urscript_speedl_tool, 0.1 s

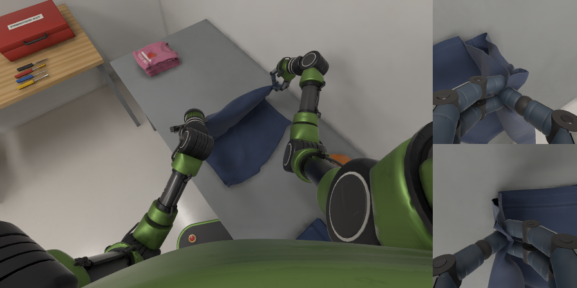R 271 715 655, -13 97 18, 58 22 -78, 0, tips 0 -6 142, 12 6 144, -12 6 144. L -65 658 404, 2 89 46, -20 -45 87, 0, tips 0 3 140, 12 -7 144, -12 -7 144. Base. Camera 883, 0 90 44, 100 0 0

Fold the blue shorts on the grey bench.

speedl(in_tool([0.005, 0.091, 0.000, 0.00, 0.00, 0.00]), a=5) # right
rq_move(255) # right
set_thumb([0.000, 0.000, 0.000]) # right
set_index([0.000, 0.000, 0.000]) # right
set_middle([0.000, 0.000, 0.000]) # right
speedl(in_tool([-0.041, -0.105, 0.020, -0.07, 0.07, 0.04]), a=5) # left
rq_move(255) # left
set_thumb([0.000, 0.000, 0.000]) # left
set_index([0.000, 0.000, 0.000]) # left
set_middle([0.000, 0.000, 0.000]) # left
set_base([0.000, 0.000, 0.00])
